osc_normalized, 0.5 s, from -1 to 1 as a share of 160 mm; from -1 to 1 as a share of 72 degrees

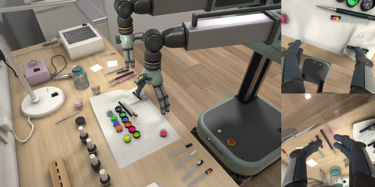R 675 -282 77, 0 0 -100, 37 93 1, 29, tips 0 -24 145, 12 22 147, -12 22 147. L 694 -64 29, 14 13 -98, 26 -96 -9, 126, tips 0 77 145, 12 -74 147, -12 -74 147. Camera 969 418 602, -31 -65 -69, -88 48 -6

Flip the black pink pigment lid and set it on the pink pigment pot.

[0.000, 0.000, 0.000, 0.000, 0.000, 0.000, 0.54, 0.000, 0.000, 0.000, 0.000, 0.000, 0.000, 0.000, 0.000, 0.000, 0.252, -0.008, 0.137, 0.017, -0.138, 0.000, -1.00, 0.000, 0.000, 0.002, 0.000, 0.000, 0.000, 0.000, 0.000, 0.000]
